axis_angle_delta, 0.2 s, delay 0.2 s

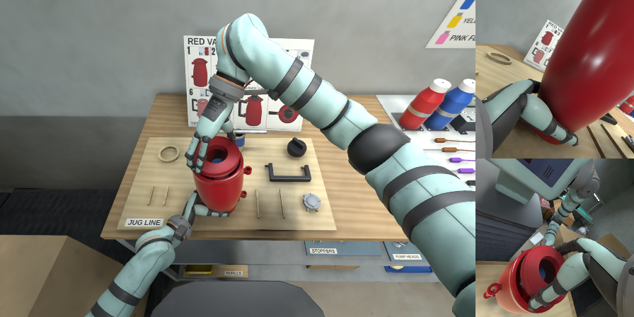R 382 47 1081, -4 0 -100, -75 66 3, 81, tips 13 -14 102, 18 92 103, 4 90 105. L 379 47 890, 29 -93 -24, -95 -30 0, 81, tips 12 8 104, 18 -92 102, 4 -86 105. Base. Head 0 48. Camera 108 1 1418, 61 0 -79, 0 -100 0

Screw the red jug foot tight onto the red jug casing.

right position: 0.2 -0.1 -1.2; rotation: -0.91 0.27 -0.30 1.7; gripper: 7.7; thumb: -0.1 1.5 0.3; index: -0.1 -2.0 0.5; middle: 0.0 -1.0 0.1
left position: 0.0 0.0 0.0; rotation: 0.50 0.82 -0.30 0.2; gripper: 6.9; thumb: 0.2 -2.6 0.3; index: 0.0 1.3 0.4; middle: 0.0 1.8 0.0
base: 0.0 0.0 0.0
